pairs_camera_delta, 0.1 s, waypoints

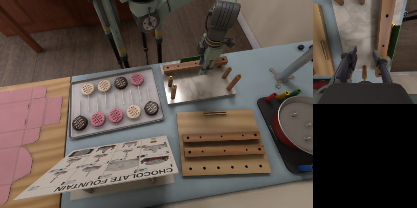R 207 -166 674, 3 39 92, -12 -91 39, 44. Base. Camera 694, -4 -40 -92

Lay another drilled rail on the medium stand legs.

position x=+19 y=+85 z=-39 rotation rx=-0.6 ry=-0.6 rz=-1.9 | base forward=+0 left=+0 turn_left=+0.0
